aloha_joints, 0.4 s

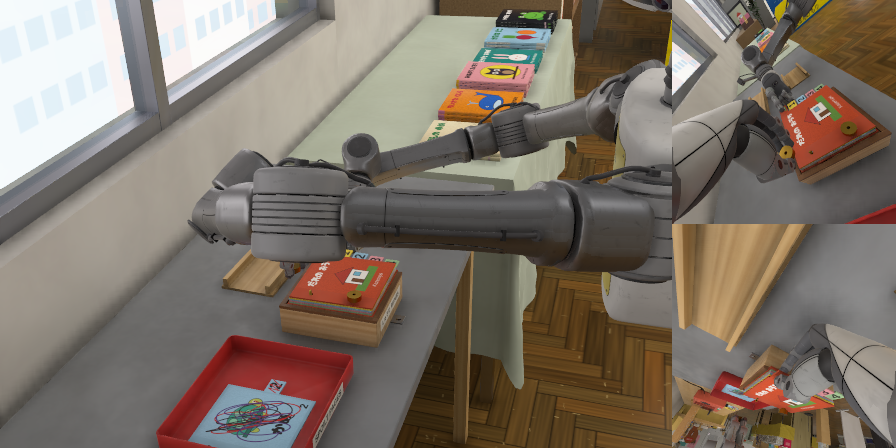R joints 42 51 -50 74 -57 68 -79, 624 -136 68, -1 100 2, -14 2 -99, 0, tips 18 44 132, 18 57 133, 7 48 68, -11 46 60. L joints 92 47 -103 82 -41 40 119, 629 24 129, 1 1 -100, -5 100 1, 16, tips 16 -34 134, 26 -66 135, 7 -68 135, -11 -46 60. Torso joints 651. Base. Camera 139 1069 816, 32 -82 -47, -94 -34 -5
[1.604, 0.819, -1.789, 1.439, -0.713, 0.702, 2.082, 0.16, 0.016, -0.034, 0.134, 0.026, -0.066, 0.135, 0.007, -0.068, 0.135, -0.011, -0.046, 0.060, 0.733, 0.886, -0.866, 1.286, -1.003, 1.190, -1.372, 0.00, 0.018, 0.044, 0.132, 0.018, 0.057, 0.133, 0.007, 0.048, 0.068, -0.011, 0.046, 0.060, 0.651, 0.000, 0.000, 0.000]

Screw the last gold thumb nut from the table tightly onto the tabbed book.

[1.621, 0.836, -1.821, 1.537, -0.752, 0.621, 2.168, 0.01, 0.016, -0.050, 0.129, 0.025, -0.057, 0.133, 0.007, -0.062, 0.132, -0.011, -0.046, 0.061, 0.734, 0.886, -0.866, 1.285, -1.002, 1.191, -1.371, 0.00, 0.026, 0.076, 0.114, 0.023, 0.033, 0.120, 0.007, 0.048, 0.068, -0.011, 0.046, 0.061, 0.651, 0.000, 0.000, 0.000]
